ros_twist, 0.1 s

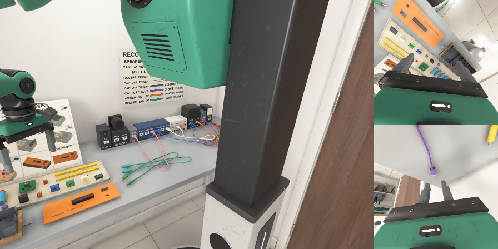R 197 -650 71, -37 -33 -87, 67 -74 0, 30. L 368 342 212, 0 0 -100, -41 91 0, 110. Base. Camera -291 397 548, 64 -66 -39, -70 -71 5

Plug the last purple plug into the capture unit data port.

right_twist: {linear: {x: -0.008, y: 0.004, z: 0.003}, angular: {x: 0.00, y: 0.00, z: 0.00}}
right_gripper: {position: 0.030}
left_twist: {linear: {x: 0.000, y: 0.000, z: 0.000}, angular: {x: 0.00, y: 0.00, z: 0.00}}
left_gripper: {position: 0.110}
cmd_vel: {linear: {x: 0.000, y: 0.000}, angular: {z: 0.00}}
